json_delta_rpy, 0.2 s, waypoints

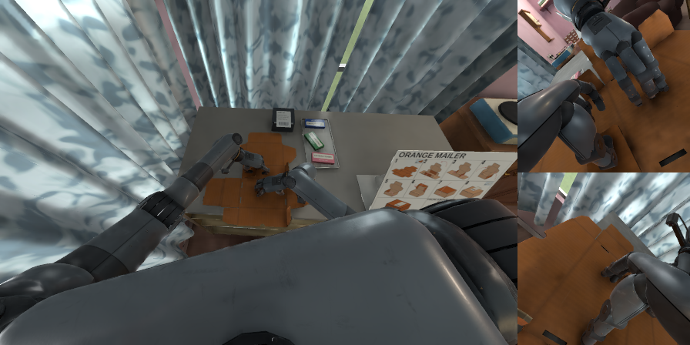R 376 -133 796, 9 2 -100, 27 96 4, 94, tips 16 -12 122, 28 99 126, 6 99 124, -17 101 121. L 488 -105 803, -5 -17 -98, 28 95 -17, 26, tips 16 -17 108, 27 -75 109, 6 -44 75, -13 -40 67. Base. Head -14 62. Camera 109 -15 1529, 46 -11 -88, -24 -97 0

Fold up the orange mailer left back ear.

{"right": {"position": {"x": -1.8, "y": -2.6, "z": -14.0}, "rotation": {"roll": -0.4, "pitch": 0.8, "yaw": 0.3}, "grip": 0.95, "thumb": {"thumb_x": 0.0, "thumb_y": 4.1, "thumb_z": 0.8}, "index": {"index_x": 0.0, "index_y": 1.6, "index_z": -0.9}, "middle": {"middle_x": 0.0, "middle_y": 1.8, "middle_z": 0.8}, "ring": {"ring_x": 0.0, "ring_y": 0.2, "ring_z": 0.0}}, "left": {"position": {"x": 0.9, "y": -4.8, "z": -11.3}, "rotation": {"roll": 0.2, "pitch": -0.1, "yaw": -0.2}, "thumb": {"thumb_x": 0.3, "thumb_y": 0.3, "thumb_z": 0.2}, "index": {"index_x": 0.1, "index_y": -0.1, "index_z": 0.1}, "middle": {"middle_x": 0.0, "middle_y": 0.0, "middle_z": 0.2}, "ring": {"ring_x": 0.1, "ring_y": -0.2, "ring_z": -0.8}}}
